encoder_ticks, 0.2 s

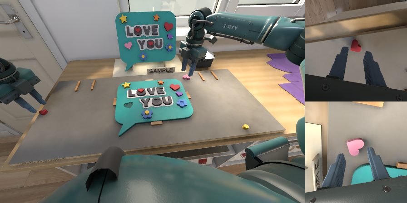R joints 101 50 -102 81 -82 88 -73, 531 -318 61, 0 0 -100, -97 -23 0, 39. L joints 100 54 -99 94 -84 89 -82, 488 295 61, 0 0 -100, 85 -52 0, 28. Torso joints 264. Base. Head -16 48. Camera 105 -22 391, 64 -19 -74, -28 -96 0
3199,2613,890,2967,1113,3048,1218,39,3191,2668,921,3122,1092,3061,1114,28,264,0,0,2048,1862,2593

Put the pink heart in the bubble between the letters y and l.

3199,2623,891,2959,1110,3051,1202,39,3191,2667,921,3122,1092,3061,1114,28,264,0,0,2048,1862,2593
